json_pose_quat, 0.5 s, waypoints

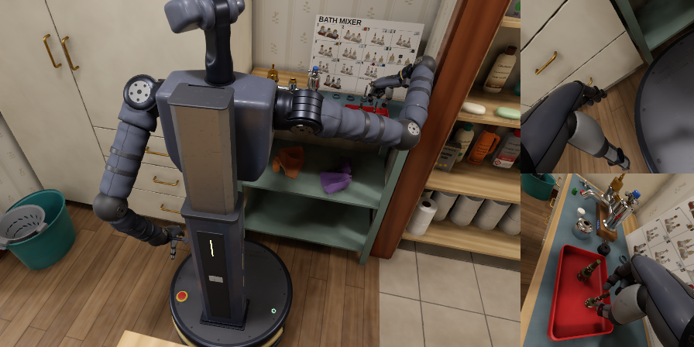R 481 -497 928, 4 7 -100, 45 89 8, 11, tips 15 29 124, 15 65 126, 6 43 74, -10 41 65, -22 39 59. L 68 242 409, 0 0 -100, -100 0 0, 96, tips 15 12 123, 21 -106 124, 4 -106 125, -13 -107 122, -28 -104 102. Base. Camera -770 -228 1673, 72 10 -68, 16 -99 1
{"right": {"position": [0.481, -0.497, 0.928], "rotation": [0.009, 0.230, 0.972, 0.039], "gripper": 0.011, "thumb": [0.015, 0.029, 0.124], "index": [0.015, 0.065, 0.126], "middle": [0.006, 0.043, 0.074], "ring": [-0.010, 0.041, 0.065], "little": [-0.022, 0.039, 0.059]}, "left": {"position": [0.068, 0.242, 0.409], "rotation": [0.000, 0.707, -0.707, 0.000], "gripper": 0.096, "thumb": [0.015, 0.012, 0.123], "index": [0.021, -0.106, 0.124], "middle": [0.004, -0.106, 0.125], "ring": [-0.013, -0.107, 0.122], "little": [-0.028, -0.104, 0.102]}, "base": [0.000, 0.000, 0.000]}

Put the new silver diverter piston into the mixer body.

{"right": {"position": [0.524, -0.489, 0.975], "rotation": [0.013, 0.291, 0.956, 0.038], "thumb": [0.015, 0.028, 0.124], "index": [0.015, 0.064, 0.126], "middle": [0.006, 0.043, 0.075], "ring": [-0.010, 0.040, 0.066], "little": [-0.021, 0.039, 0.059]}}
